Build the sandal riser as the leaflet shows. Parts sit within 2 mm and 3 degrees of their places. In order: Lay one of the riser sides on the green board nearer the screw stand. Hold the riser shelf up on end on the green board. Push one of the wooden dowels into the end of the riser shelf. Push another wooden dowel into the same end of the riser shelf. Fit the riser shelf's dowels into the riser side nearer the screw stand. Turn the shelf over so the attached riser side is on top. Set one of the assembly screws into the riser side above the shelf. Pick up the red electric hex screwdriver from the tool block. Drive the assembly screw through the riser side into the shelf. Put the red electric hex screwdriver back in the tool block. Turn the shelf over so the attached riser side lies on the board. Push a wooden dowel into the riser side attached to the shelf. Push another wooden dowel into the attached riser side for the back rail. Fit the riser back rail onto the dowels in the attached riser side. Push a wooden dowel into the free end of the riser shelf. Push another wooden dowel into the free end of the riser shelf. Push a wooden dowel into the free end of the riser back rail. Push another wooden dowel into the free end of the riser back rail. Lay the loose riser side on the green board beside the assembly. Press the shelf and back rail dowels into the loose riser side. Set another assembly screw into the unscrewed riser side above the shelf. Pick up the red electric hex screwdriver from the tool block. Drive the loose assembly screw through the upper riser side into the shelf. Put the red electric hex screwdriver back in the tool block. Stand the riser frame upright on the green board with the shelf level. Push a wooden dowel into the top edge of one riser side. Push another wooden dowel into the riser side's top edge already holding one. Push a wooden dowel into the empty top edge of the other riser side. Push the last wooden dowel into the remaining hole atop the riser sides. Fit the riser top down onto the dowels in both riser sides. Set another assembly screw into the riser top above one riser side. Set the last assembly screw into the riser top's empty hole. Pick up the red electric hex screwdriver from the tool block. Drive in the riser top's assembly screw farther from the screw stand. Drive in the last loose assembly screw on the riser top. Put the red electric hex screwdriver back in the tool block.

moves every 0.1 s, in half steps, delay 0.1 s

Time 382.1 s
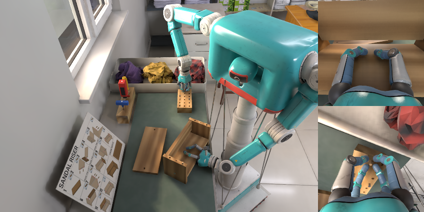C543 R526756563500600500588500453017t500485623i515500624m500515623r484500623e513644604 L519758439414505550534431564019t500518621i519500623m500486622r487500622e621712430

Rt500505500i494500499m500494499r506500499 Lt499474483i459499462m497540458r539499457
Rt500505500i494500499m500494499r506500499 Lt499474483i459499462m497540458r539499457
Rt500505500i494500500m500494500r506500500 Lt499474483i459499462m497540458r539499457
Rt500501500i498500500m500499500r501500500 Lt499474483i459499462m497540458r539499457
Rt500503497i494500496m500494496r506500496 Lt499474483i459499462m497540458r539499457
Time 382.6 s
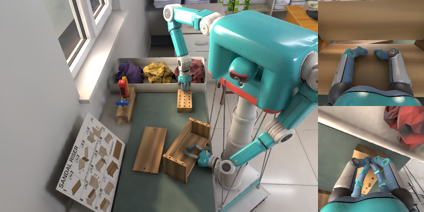C543 R526756563500600500588500453005t500491624i509500624m500509624r491500624e513644604 L519758439414505550534431564019t500518621i519500623m500486622r487500622e621712430

Rt500507495i489500493m500489493r511500493 Lt499474483i459499462m497540458r539499457
Rt500509494i487500491m500486491r514500491 Lt499474484i459499463m497540459r539499458
Rr513500492 Lt499474484i459499463m497540459r539499458
Rt500508496i488500493m500488493 Lt499474483i459499462m497540458r539499457
Rr512500493 Lt499474483i459499462m497540458r539499457
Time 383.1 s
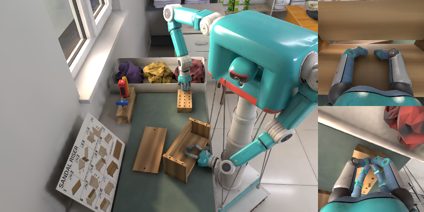C543 R526756563500600500588500453003t500491622i508500622m500507623r492500623e513644604 L519758439414505550534431564019t500518621i519500623m500486622r487500622e621712430

Lt499474483i459499462m497540458r539499457
Lt499474483i459499462m497540458r539499457
Lt499474483i459499462m497540458r539499457
R500492500 Lt499474483i459499462m497540458r539499457
R500484500 Lt499474483i459499462m497540458r539499457
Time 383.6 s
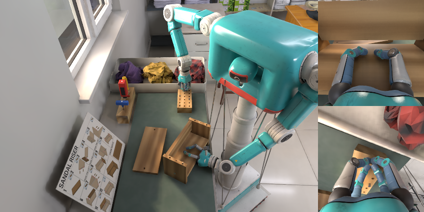C543 R526756563500600500588500453003t500491623i508500623m500507623r492500623e513644604 L519758439414505550534431564019t500518621i519500623m500486622r487500622e621712430

R497468497 Lt499474484i459499463m497540458r539499458
R492456494500502500500 Lt499474484i459499463m497540458r539499458
R477450478500508497500 Lt499474484i459499463m497540458r539499458
R456452459499516496500 Lt499474483i459499462m497540458r539499457
R435454437499524493500 Lt499474483i459499462m497540458r539499457
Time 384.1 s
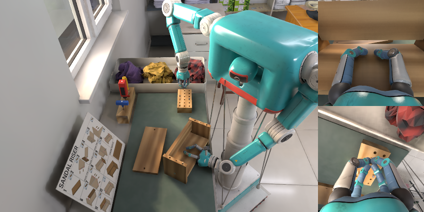C543 R522746559501600500586499449003t500491623i508500623m500507623r492500623e511636603 L519758439414505550534431564019t500518622i519500623m500486622r487500622e621712429

R424458420499530493500 Lt499474484i459499463m497540458r539499458
R425460409498532491500 Lt499474484i459499463m497540458r539499458
R432460404500532490500 Lt499474484i459499463m497540458r539499458
R441458399501534492500e455528457 Lt499474484i459499463m497540458r539499458
R448458392501534492500 Lt499474484i459499463m497540458r539499458
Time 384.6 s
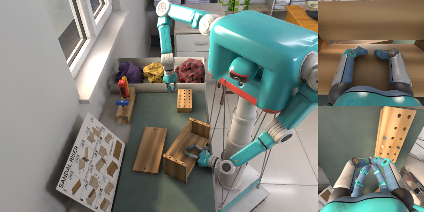C543 R503735536508600498568493427003t500491623i508500623m500507623r492500623e503637596 L519758439414505550534431564019t500518622i519500623m500486622r487500622e621712430

R457458388502534493500 Lt499474484i459499463m497540458r539499458
R463458385502532493500 Lt499474483i459499463m497540458r539499458
R472460383502532493500 Lt499474483i459499463m497540458r539499458
R479462383502532496500 Lt499474484i459499463m497540458r539499458
R485462381503532497500 Lt499474484i459499463m497540458r539499458
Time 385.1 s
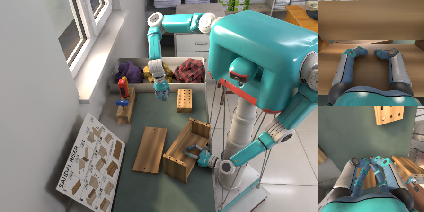C543 R493724505514599496542490410003t500491623i508500623m500507623r492500623e490648579 L519758439414505550534431564019t500518622i519500623m500486622r487500622e621712430

R489464380503532497500 Lt499474484i459499463m497540458r539499458
R495466377504532499500 Lt499474483i459499463m497540458r539499458
R500468376504532499500 Lt499474483i459499463m497540458r539499458
R505472377506532501500 Lt499474484i459499463m497540458r539499458
R508476377504532502500 Lt499474484i459499463m497540458r539499458
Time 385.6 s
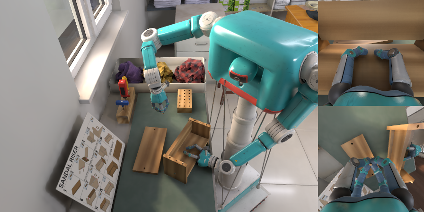C543 R491716472515599496514494401003t500491623i508500623m500507623r492500623e481656550 L519758439414505550534431564019t500518622i519500623m500486622r487500622e621712430

R512480376504532505500 Lt499474484i459499463m497540458r539499458
R515482376505534506500 Lt499474483i459499463m497540458r539499458
R520488375505534506500e524492372 Lt499474483i459499463m497540458r539499458
R520498375505536509500e536488370 Lt499474484i459499463m497540458r539499458
R519510378504538512500 Lt499474484i459499463m497540458r539499458
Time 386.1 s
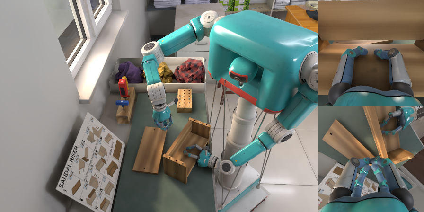C543 R494712438510599497483499401003t500491623i508500623m500507623r492500623e483658516 L519758439414505550534431564019t500518622i519500623m500486622r487500622e621712430

R520522385506540513500 Lt499474484i459499463m497540458r539499458
R515532408504534512500 Lt499474483i459499463m497540458r539499458
R511540434502526509500 Lt499474483i459499463m497540458r539499458
R505536465499516506500 Lt499474484i459499463m497540458r539499458
R503526487 Lt499474484i459499463m497540458r539499458
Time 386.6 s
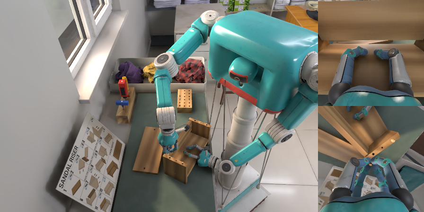C543 R498720414501600500454501411003t500491623i508500623m500507623r492500623e499657487 L519758439414505550534431564019t500518622i519500623m500486622r487500622e621712430

R499514498500502503500 Lt499474484i459499463m497540458r539499458
Lt499474484i459499463m497540458r539499458
R503498500 Lt499474484i459499463m497540458r539499458
Lt499474484i459499463m497540458r539499458
Lt499474483i459499463m497540458r539499458
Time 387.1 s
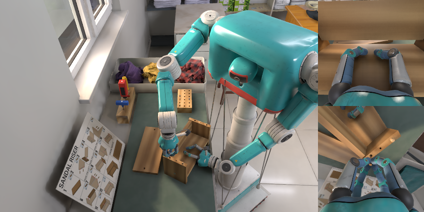C543 R498723413499600500453500412003t500491623i508500623m500507623r492500623e502659484 L519758439414505550534431564019t500518622i519500623m500486622r487500622e621712430

Lt499474483i459499463m497540458r539499458
Lt499474484i459499463m497540458r539499458
R503496503 Lt499474484i459499463m497540458r539499458
Rt500508495i488499493r512499493 Lt499474484i459499463m497540458r539499458
R501496502i488499493r512499493 Lt499474483i459499463m497540458r539499458
Ri488499493r512499493 Lt499474483i459499463m497540458r539499458
Ri488499493r512499493 Lt499474484i459499463m497540458r539499458
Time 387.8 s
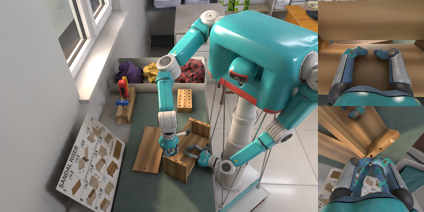C543 R498723413500600500453500412003t500491622i508500623m500507623r492500623e502659485 L519758439414505550534431564019t500518622i519500623m500486622r487500622e621712430

Ri488499494r512499493 Lt499474484i459499463m497540458r539499458
R501500502i488499494r512499493 Lt499474484i459499463m497540458r539499458
R503502500i488499493r512499493 Lt499474483i459499463m497540458r539499458
R503508500i488499493r512499493 Lt499474483i459499463m497540458r539499458
R503510500i488499493r512499493 Lt499474484i459499463m497540458r539499458
